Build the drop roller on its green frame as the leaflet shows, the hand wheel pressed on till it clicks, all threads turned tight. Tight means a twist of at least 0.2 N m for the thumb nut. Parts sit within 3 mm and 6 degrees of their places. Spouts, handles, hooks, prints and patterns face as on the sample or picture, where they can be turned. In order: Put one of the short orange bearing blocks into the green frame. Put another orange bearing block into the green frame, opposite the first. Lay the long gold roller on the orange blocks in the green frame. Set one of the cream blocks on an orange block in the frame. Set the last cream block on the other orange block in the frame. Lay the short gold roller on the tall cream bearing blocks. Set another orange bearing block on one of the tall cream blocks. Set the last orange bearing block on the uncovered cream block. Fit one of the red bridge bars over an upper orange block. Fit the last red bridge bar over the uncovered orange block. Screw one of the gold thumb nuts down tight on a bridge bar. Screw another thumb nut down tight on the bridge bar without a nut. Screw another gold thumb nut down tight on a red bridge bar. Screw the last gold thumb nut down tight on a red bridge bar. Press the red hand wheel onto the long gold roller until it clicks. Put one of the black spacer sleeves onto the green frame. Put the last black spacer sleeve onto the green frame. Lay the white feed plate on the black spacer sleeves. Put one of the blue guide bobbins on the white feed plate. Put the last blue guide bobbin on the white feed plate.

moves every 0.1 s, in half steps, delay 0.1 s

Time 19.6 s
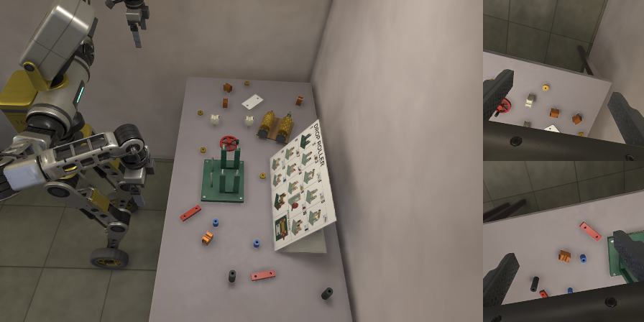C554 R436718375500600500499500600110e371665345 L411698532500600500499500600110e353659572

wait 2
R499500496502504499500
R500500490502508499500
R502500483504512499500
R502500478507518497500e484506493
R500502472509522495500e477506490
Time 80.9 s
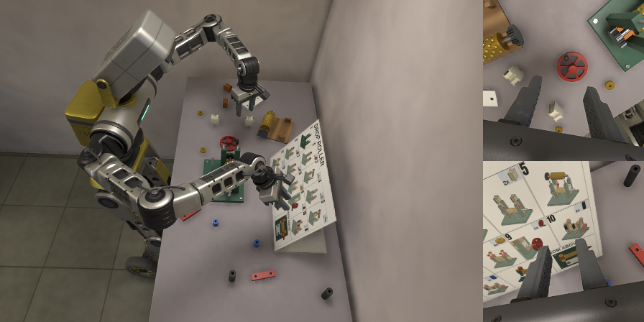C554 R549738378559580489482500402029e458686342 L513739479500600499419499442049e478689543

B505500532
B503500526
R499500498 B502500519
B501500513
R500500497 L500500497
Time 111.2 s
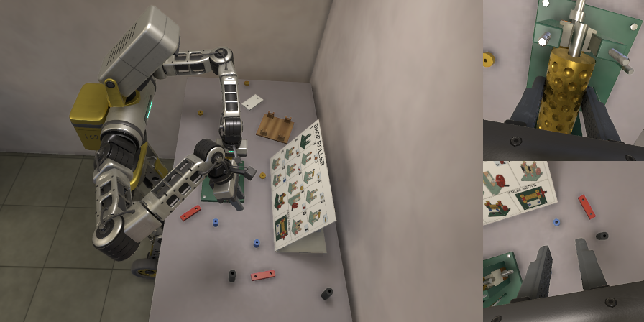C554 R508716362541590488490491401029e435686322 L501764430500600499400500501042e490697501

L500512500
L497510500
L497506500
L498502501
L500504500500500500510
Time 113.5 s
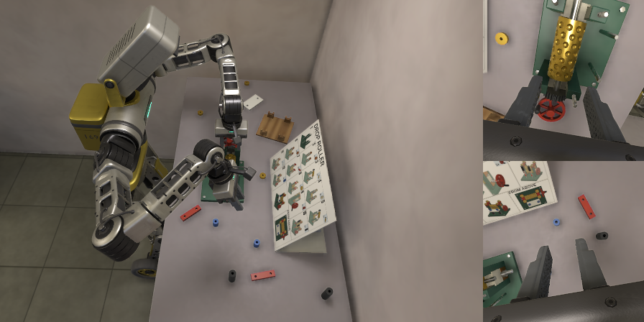C554 R508716362541590488490491401029e435686322 L500746440500600500400500501049e488689509

L492508614
L492512612
L492514612
L493516613501502502500
L492516612
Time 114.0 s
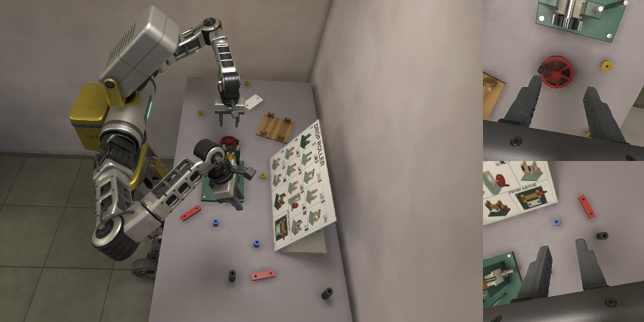C554 R508716362541590488490491401029e435686322 L498748470500600499400500502049e479690538

L492518612
L492518612
L492520612e420522572
L494522610e420518559
L492526609
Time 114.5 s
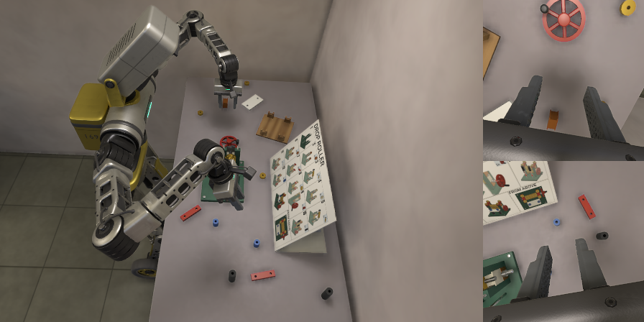C554 R508716362541590488490491401029e435686322 L496753501500600499400500502049e460697560

L492528609
L494534607
L494540605
L495548596
L494554585
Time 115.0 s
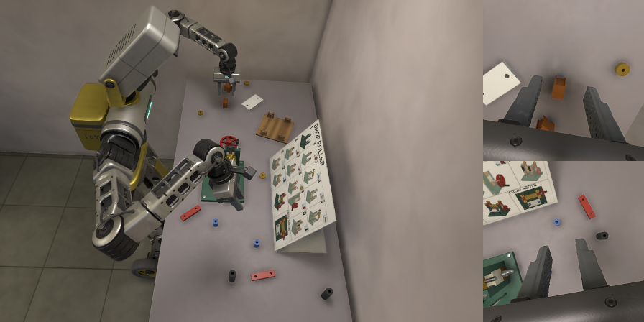C554 R508716362541590488490491401029e435686322 L495762530500600500400500502049e438704572

L495556561
L497552538
L499540518
L501526507
L501512502
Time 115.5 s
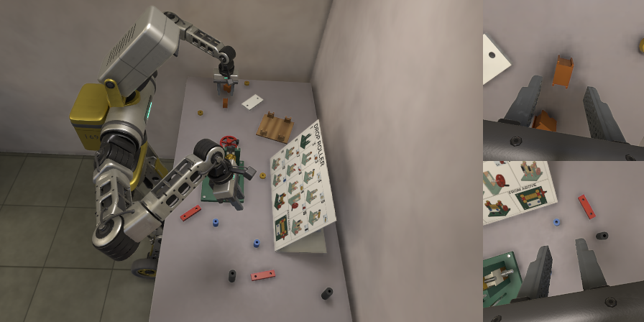C554 R508716362541590488490491401029e435686322 L494775542500600500400500502049e431708574

L500504500
hold
hold
L500512500
L500526503
L500540503
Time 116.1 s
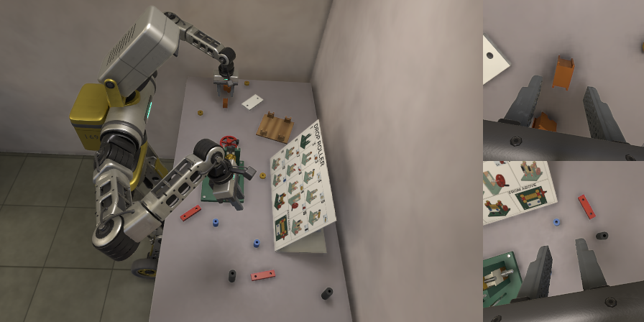C554 R508716362541590488490491401029e435686322 L494777542500600500400500502049e431708574

L500546500
L500538500
L500524500
L500512500
hold
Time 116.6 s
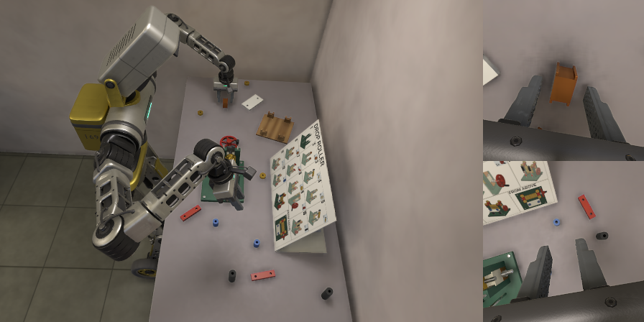C554 R508716362541590488490491401029e435686322 L494787542500600500400500502049e433709573

hold
L500500500500500500460
L500500500500500500460
L500500500500500500472
hold
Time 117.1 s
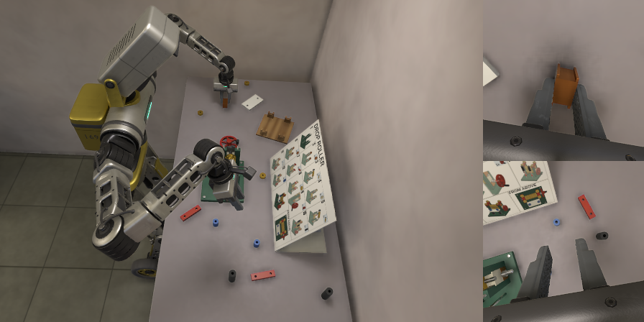C554 R508716362541590488490491401029e435686322 L494788542500600500400500502022e433709573

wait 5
L500488500
L499472498
L502448493500508497500
L503426485500516500500
L504414463500526500500e509484498
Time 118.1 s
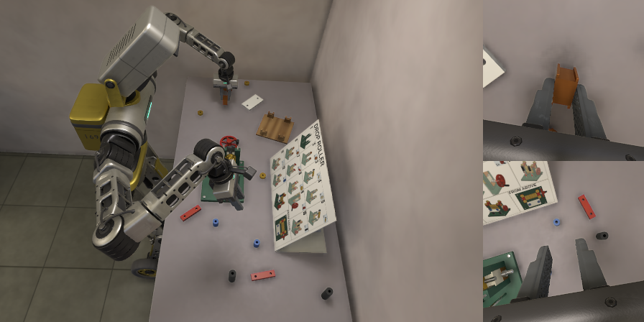C554 R508716362541590488490491401029e435686322 L494780541500600500400500506022e431709574

Re497496500 L505416442500532500500e526478494
L505426424500538500500
L507434413500544500500
L509444406500548500500
L508454401500550500500
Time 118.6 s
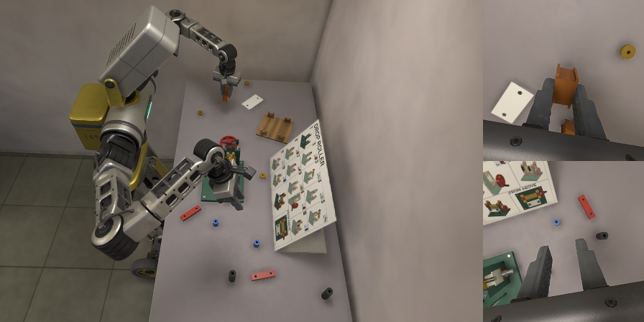C554 R508716362541590488490491401029e435686322 L495760523500600500408500539022e439704572

L508460398498550501500
L508464398498552501500e578468453
L509468396500554500500e579466445
L509472396500552500500e576472439
L509474396499552498500e571476432
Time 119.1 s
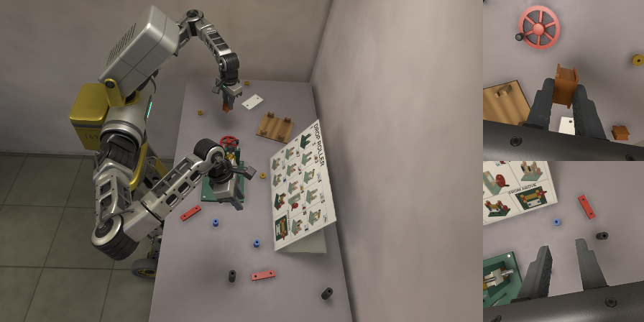C554 R508716362541590488490491401029e435686322 L497750495500600501438499578022e460696560

L509476396499552498500e568478425
L509476393500548500500e565480417
L509478393500546500500e560484411
L509482393500542500500e551486407
L509486396497538500500e543488407
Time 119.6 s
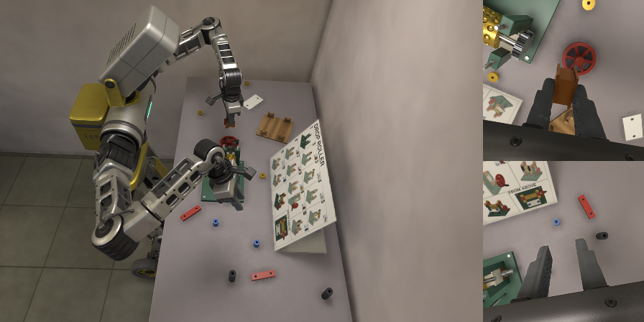C554 R508716362541590488490491401029e435686322 L499744466500600501479499598022e478690538

L506492403497532500500
L506502418500524500500
L504522448500514500500
L502536478499506498500
L502532496499502498500
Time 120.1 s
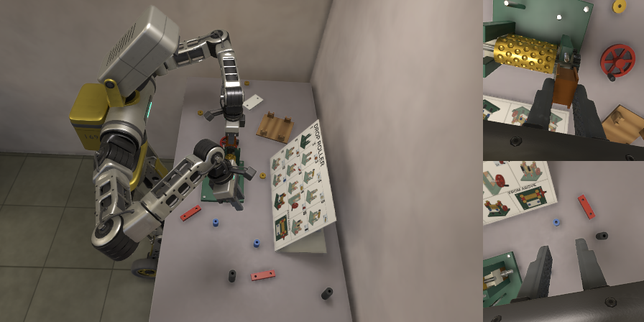C554 R508716362541590488490491401029e435686322 L501746446500600500501500600022e487690517

L500522500
hold
L500502500
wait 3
L500500500
L498502501
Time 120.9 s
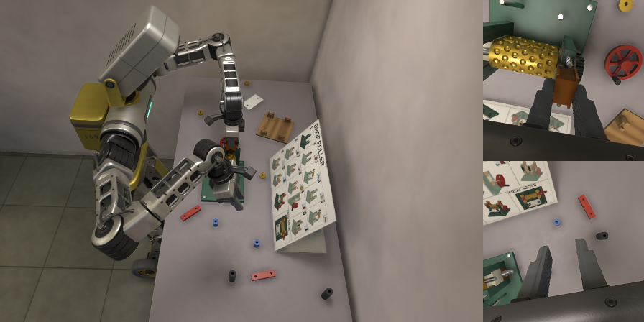C554 R508716362541590488490491401029e435686322 L501750445500600500502500600022e488692517

L498506501
L500508500
L500510500
L500510500
L500510500
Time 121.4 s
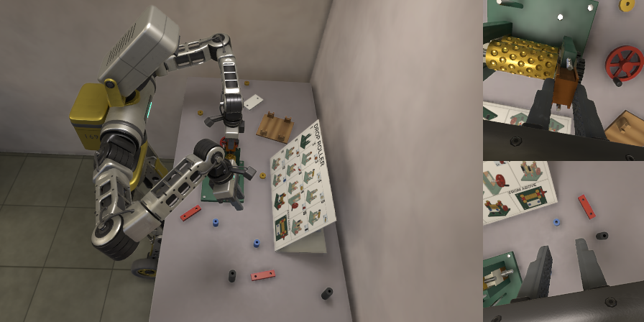C554 R508716362541590488490491401029e435686322 L501752446500600500502500600022e488693517

L500510500
L500510500
L500510500
L500510500
L500510500
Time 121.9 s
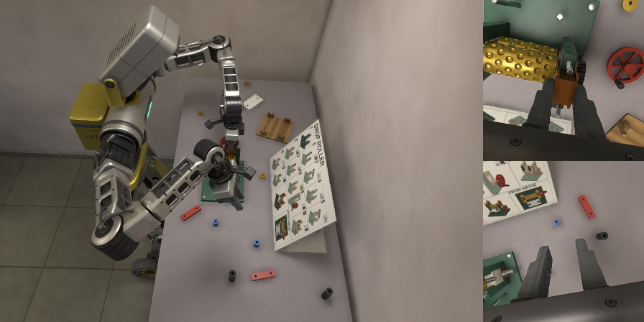C554 R508716362541590488490491401029e435686322 L501755446500600500502500600022e488695517

L500510500
L500508500
L500508500
L498510501
L498510501
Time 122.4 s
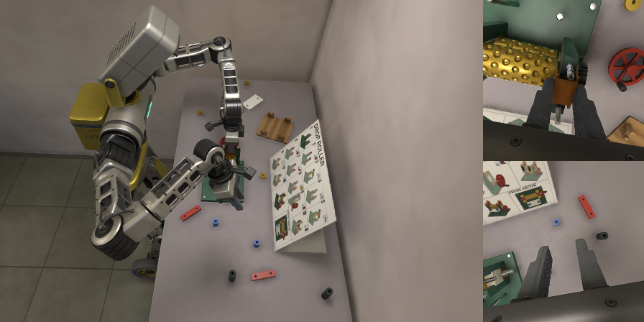C554 R508716362541590488490491401029e435686322 L501758446500600500502500600022e488696517

L500510500
L500510500500500500510
L500506500500500500507
hold
hold
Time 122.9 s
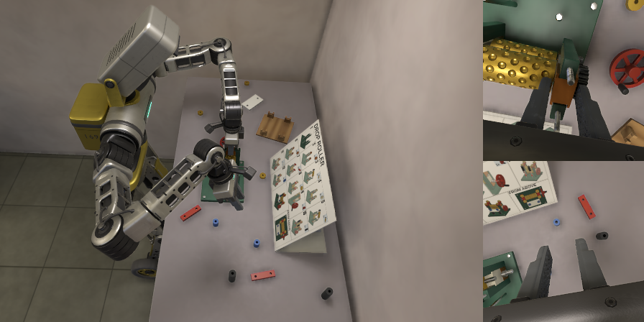C554 R508716362541590488490491401029e435686322 L501760446500600500502500600029e488698517

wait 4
L500502500
hold
hold
hold
L500488500500500500506
L500474503500498500513
L500464526500490500500
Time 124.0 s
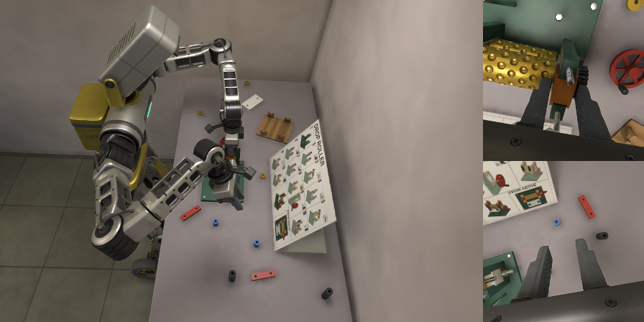C554 R508716362541590488490491401029e435686322 L501760446500600500502500600034e488698517

L499462552500480500507
L497474582500466500500e472482574
L495490602500456500500e460488591
L494502610500448503500e451498598
L495504612501442502500
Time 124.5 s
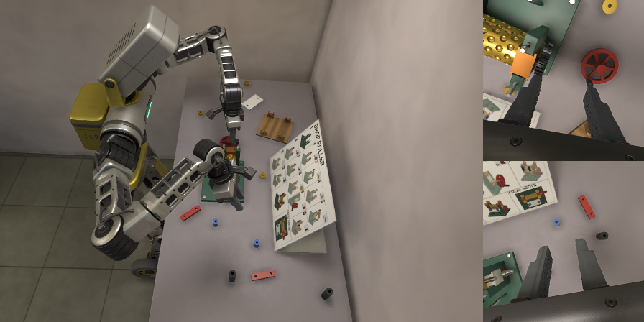C554 R508716362541590488490491401029e435686322 L500753462501600500478500598049e482693532

L495506612500436500500
L495508609500434500500
L495510606501432502500
L496510603501432502500
L496510601501432502500
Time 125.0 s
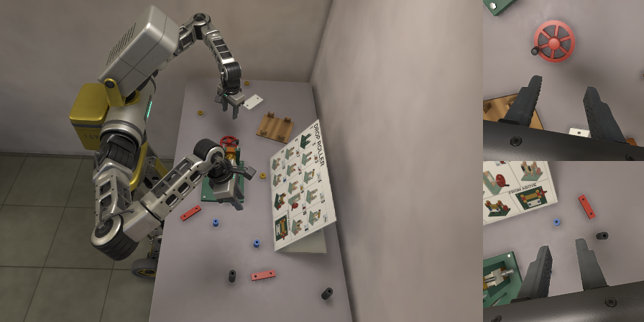C554 R508716362541590488490491401029e435686322 L499754492500600499427500568049e465696556

L495512599500432500500
L496512598502432499500e430512541
L496512598503432500500e432508534
L496512598501432502500
L496516601500432500500
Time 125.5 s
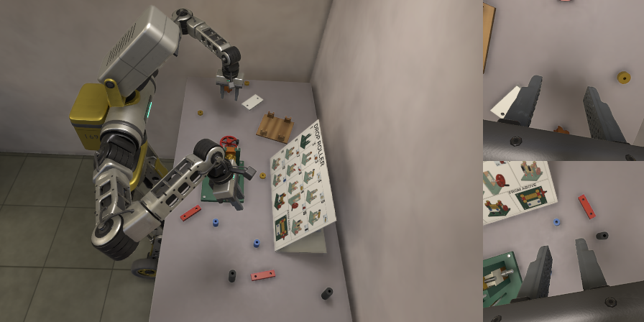C554 R508716362541590488490491401029e435686322 L498757519500600500401500511049e446700569

L495518606500432500500
L495522606501432502500
L495524606503436500500
L495530606502440499500
L496534601500446500500
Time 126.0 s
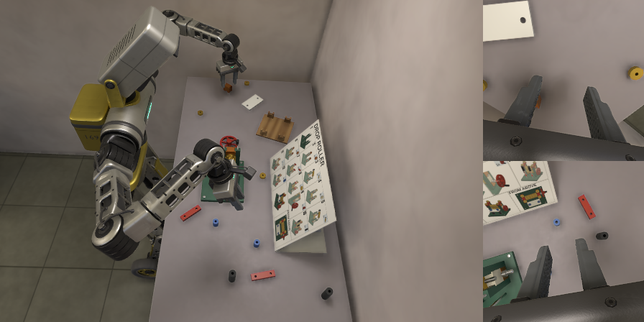C554 R508716362541590488490491401029e435686322 L497763547500600500413500450049e430706574

L496540591500454500500
L497544569502466499500
L498544548503476500500
L500534526501486502500
L502522509500492500500
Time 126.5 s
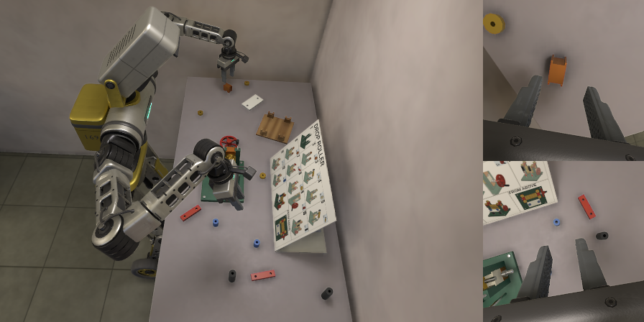C554 R508716362541590488490491401029e435686322 L496774568500600500439500421049e425708575

L501512502
hold
hold
hold
L500512500
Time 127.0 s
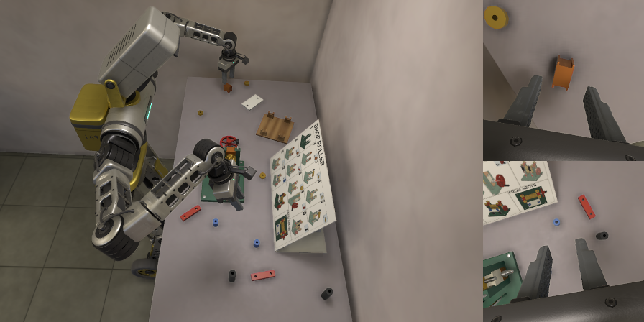C554 R508716362541590488490491401029e435686322 L497777570500600500442500419049e426708575

L500526503
L500540503
L500546500
L500538500e512496498
L500524500
